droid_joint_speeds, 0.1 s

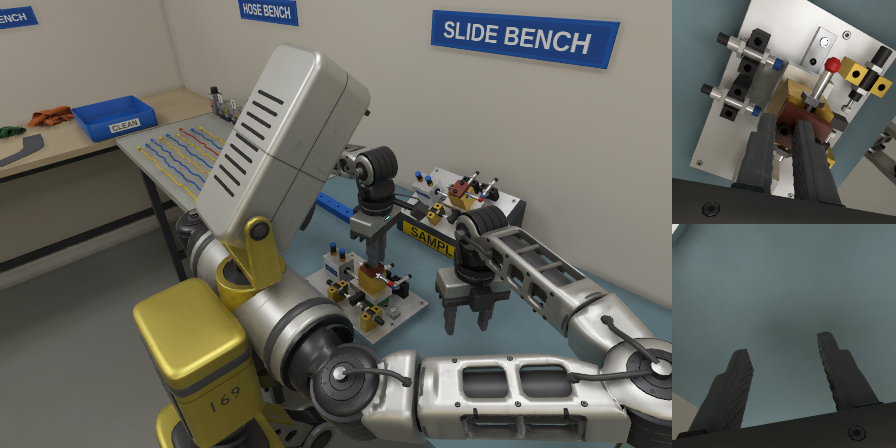R joints 112 53 -97 126 -74 90 14, 340 -180 87, 0 0 -100, 85 -53 0, 50. L joints 98 21 -75 114 -75 103 -161, 321 33 124, -1 0 -100, -97 -23 1, 14. Torso joints 323. Base. Camera -136 -461 659, 49 67 -55, 78 -62 -6

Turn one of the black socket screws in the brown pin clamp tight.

[0.00, 0.00, 0.00, 0.00, 0.00, 0.00, 0.00, 0.54, 0.01, 0.00, -0.01, 0.00, 0.01, -0.01, 0.16, 0.79, 0.000, 0.000, 0.000, 0.00]
